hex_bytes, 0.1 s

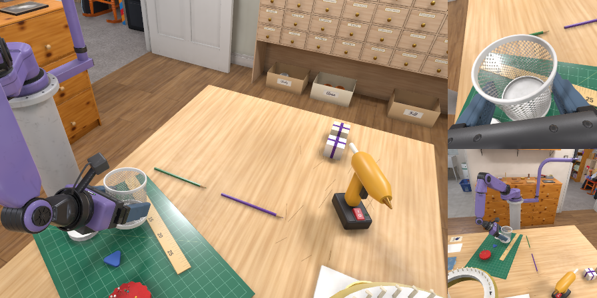R -183 494 421, 37 64 68, 88 -1 -47, 80. Camera 577, 2 64 77, 100 -4 0

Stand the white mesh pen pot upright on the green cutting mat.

7BE8187F47D688482A310
